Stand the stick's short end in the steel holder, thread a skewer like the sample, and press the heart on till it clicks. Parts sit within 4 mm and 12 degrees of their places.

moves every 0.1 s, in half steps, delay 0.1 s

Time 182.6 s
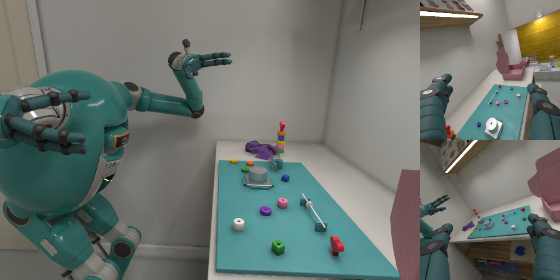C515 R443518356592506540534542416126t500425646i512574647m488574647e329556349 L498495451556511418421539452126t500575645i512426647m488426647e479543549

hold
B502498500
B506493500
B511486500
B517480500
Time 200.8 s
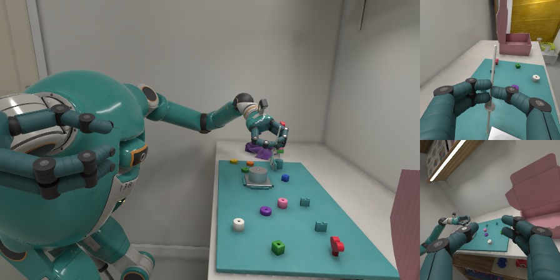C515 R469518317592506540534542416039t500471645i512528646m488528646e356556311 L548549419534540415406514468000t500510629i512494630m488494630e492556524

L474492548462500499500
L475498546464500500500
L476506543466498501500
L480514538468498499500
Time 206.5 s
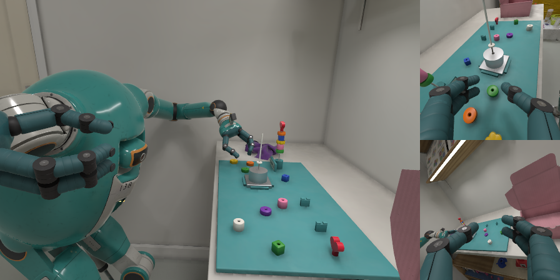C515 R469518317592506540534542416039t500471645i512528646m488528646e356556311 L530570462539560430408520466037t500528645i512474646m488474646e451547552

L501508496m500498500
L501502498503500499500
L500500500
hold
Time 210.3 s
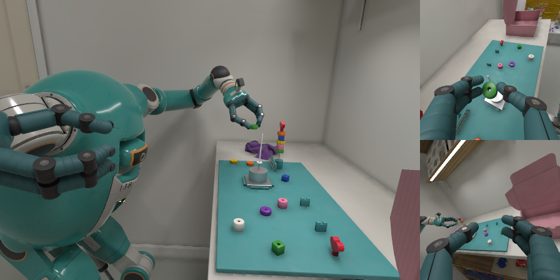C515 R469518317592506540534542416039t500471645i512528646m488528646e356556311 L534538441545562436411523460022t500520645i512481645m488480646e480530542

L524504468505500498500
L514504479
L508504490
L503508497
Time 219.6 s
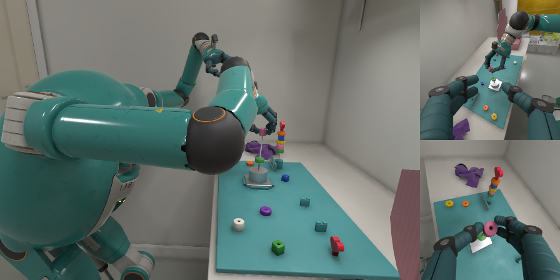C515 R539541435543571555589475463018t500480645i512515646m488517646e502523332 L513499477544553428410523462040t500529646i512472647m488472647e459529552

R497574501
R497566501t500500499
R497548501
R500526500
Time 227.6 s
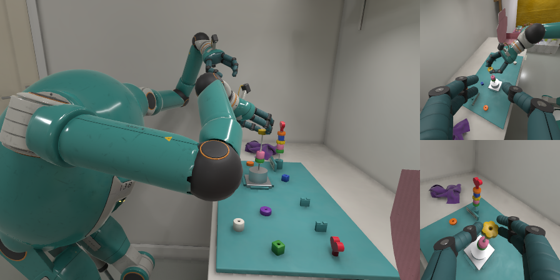C515 R539539435570554547566476429023t500480646i512519646m488520647e502536338 L513499477544553428410523462040t500529646i512472647m488472647e459529552

R498552499
R498556499
R497544501
R497528501
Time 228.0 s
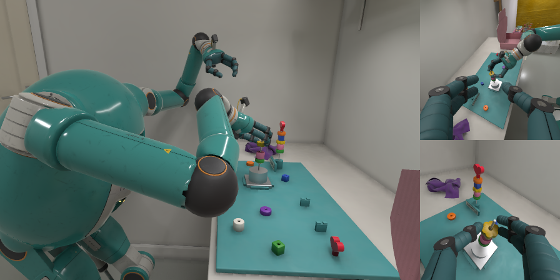C515 R539550435570554547566476429023t500480646i512519646m488520647e501543336 L513499477544553428410523462040t500529646i512472647m488472647e459529552

R498512499
R500504500
hold
hold
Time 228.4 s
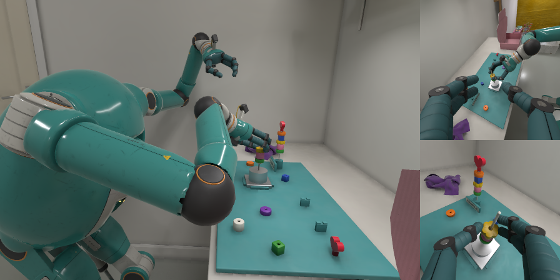C515 R538553435570554547566477429023t500480646i512519646m488520647e500545336 L513499477544553428410523462040t500529646i512472647m488472647e459529552

hold
Rt500501500m500499500
R500498500t500499500m500499500
R500496500t500498500i500502500m500502500
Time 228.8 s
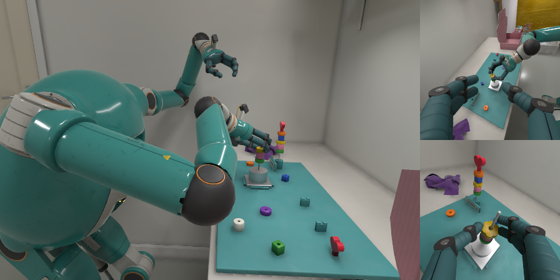C515 R539553435570554547566477429023t500480646i512519646m488520647e500545336 L513499477544553428410523462040t500529646i512472647m488472647e459529552

R498496499t500497500i500503500m500503500
R491494495t500496500i500505500m500505500
R481488487t500491500i500509500m500508500
R464474475t500490499i500509500m500509499
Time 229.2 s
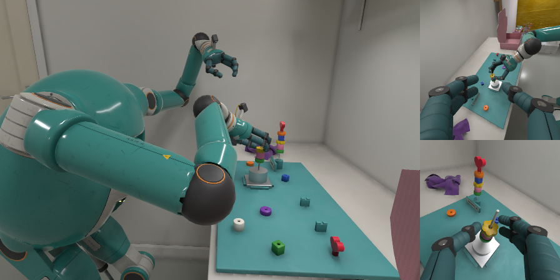C515 R537552435570554547566477429030t500476646i512523646m488524647e500544336 L513499477544553428410523462040t500529646i512472647m488472647e459529552

R456458467500498500500t500499499i500501500m500501499
R469434468497486501500
R492416474495474502500
R522408485492468504500
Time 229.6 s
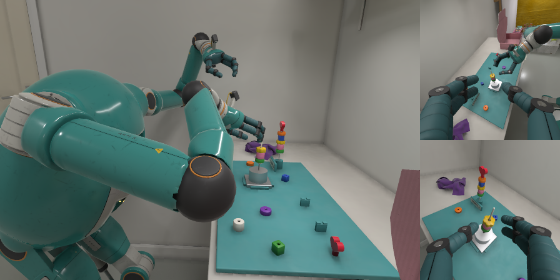C515 R530541428566555551571476434037t500472645i512527646m488527646e499539330 L513499477544553427410523462040t500529646i512472647m488472647e459529552

R548414496492466504500
R569448508494464504500
R586488516497464503500
R583536517495466502500
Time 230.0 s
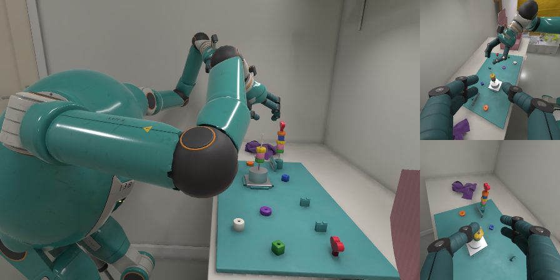C515 R541527429550560563586475456036t500473645i512526646m488527646e499527326 L513499477544553428410523462040t500529646i512472647m488472647e459529552

R570570517493466502500
R556590516493464502500
R546594514495464502500
R538600513495466502500
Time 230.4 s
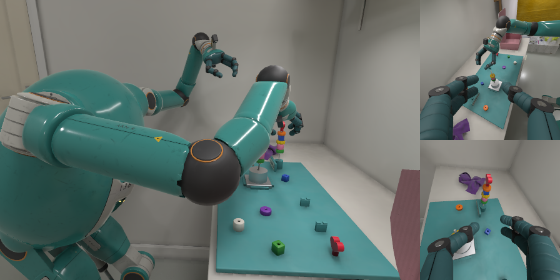C515 R555542432531563571595476481036t500473645i512526646m488527646e501533331 L513499477544553428410523462040t500529646i512472647m488472647e459529552

R531598513493466502500
R526594516494468500500
R520584516496472501500
R511564510496480501500
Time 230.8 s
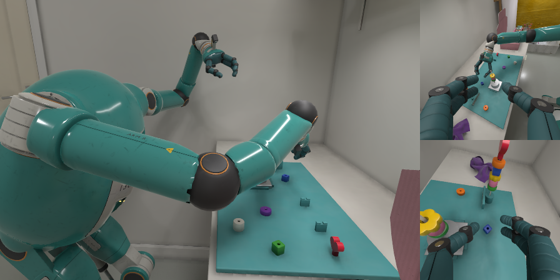C515 R561562436512566574597477505036t500473645i512526646m488527646e502541341 L513499477544553428410523462040t500529646i512472647m488472647e459529552

R506538508496486501500
R501518503
R499504502
hold
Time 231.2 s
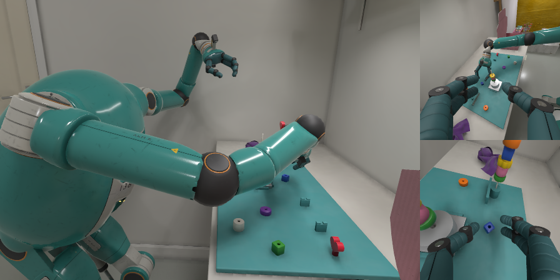C515 R562570437505568573596478514036t500473645i512526646m488527646e502543347 L513499477544553428410523462040t500529646i512472647m488472647e459529552

hold
R501510503
R504522508
R503534514
R503538516t500502500i500498500m500497500
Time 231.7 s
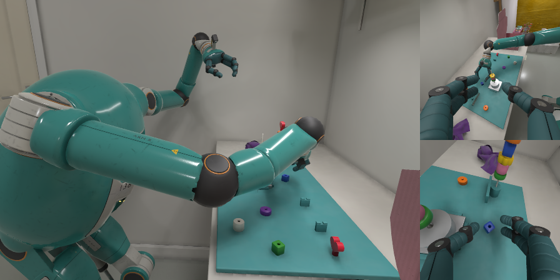C515 R562572438505568573597478514036t500473645i512526646m488527646e502544348 L513499477544553428410523462040t500529646i512472647m488472647e459529552

R502538513t500503500m500498500
R503530510i500498500m500498500
R501518504t500505500i500496500m500496500
R499508502i500496500m500496500
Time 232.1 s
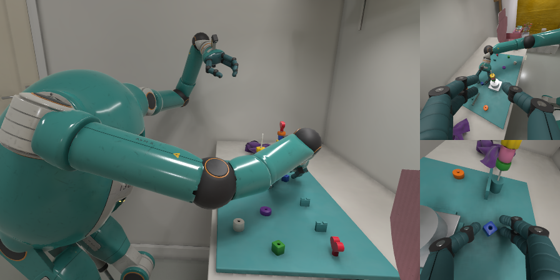C515 R563580441505568573597478514031t500475645i512524646m488525646e502547352 L513499477544553428410523462040t500529646i512472647m488472647e459529552

Rt500504500i500496500m500496500
Rt500504500i500496500m500496500
Rt500501500i500501500m500501500
Rt500504499i500498500m500498500
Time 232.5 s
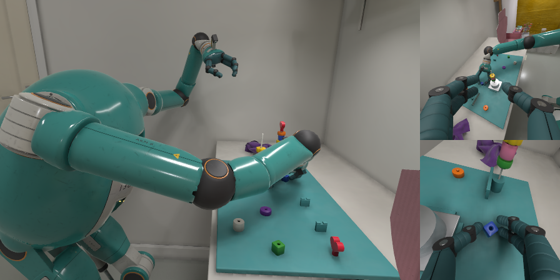C515 R563580441505568573597478514023t500479645i512519646m488520646e502548352 L513499477544553428410523462040t500529646i512472647m488472647e459529552

R503500499t500507498i500496499m500495499
R503490499t500509497i500493498m500493498
R501476498t500506498i500496499m500494498
R499456491501506498500t500502500i500499500m500495499
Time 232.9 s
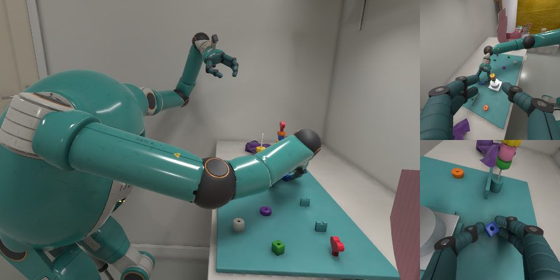C515 R563579441505568573597478514017t500483644i512515645m488520646e502547352 L513499477544553428410523462040t500529646i512472647m488472647e459529552

R497442480500514500500i500502501
R493432459502522501500t500501500m500496499
R489428441502528501500t500503499i500500501m500496499e490486422
R483428430502530501500
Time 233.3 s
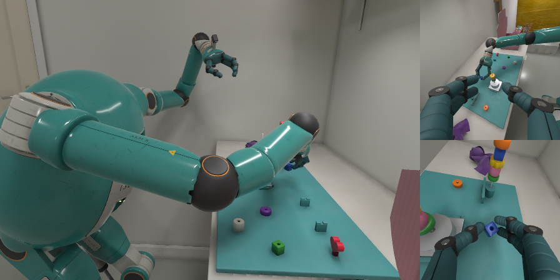C515 R562566435514568572597478502018t500482645i512516646m488519646e502543343 L513499478544553427410523462040t500529646i512472647m488472647e459529552

R474430429499530502500
R465432432499532502500
R456430440502532501500i500499499m500496499
R441434458501530503500i500500499
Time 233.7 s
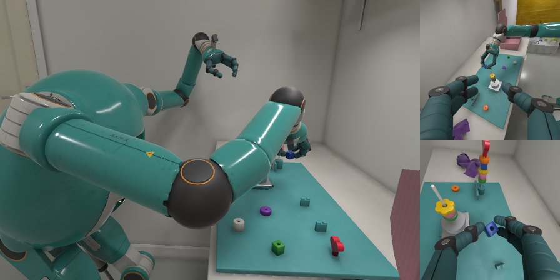C515 R556551420531568567595478479017t500483645i512515646m488519646e498539325 L513499477544553427410523462040t500529646i512472647m488472647e459529552

R428438476501530503500t500502500
R421446508499530502500
R418458534499530502500t500504499i500499500m500495499
R431474556501528503500
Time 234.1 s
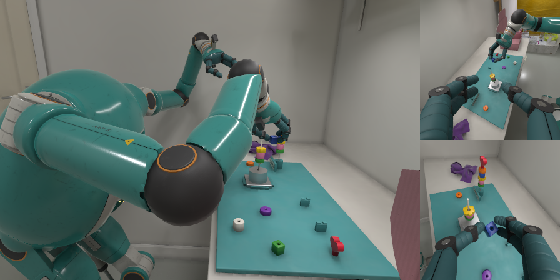C515 R541539417545568558588479458017t500483645i512515645m488518646e494531316 L513499477544553427410523462040t500529646i512472647m488472647e459529552

R447486564502526501500
R472494554499520502500t500502499m500496499
R494498536499512502500i500501500
R502502518t500501500i500501501
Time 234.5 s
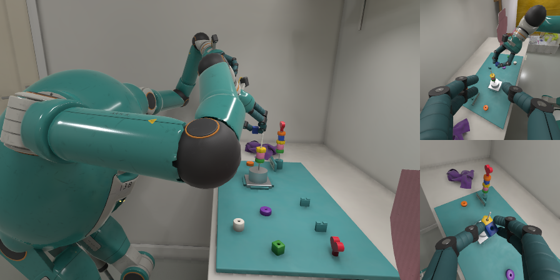C515 R532536428553568550580479443016t500483645i512514645m488518647e500525328 L513499478544553428410523462040t500529646i512472647m488472647e459529552

Ri500502501m500497499
hold
hold
R515500512497500497500t500501499m500498499
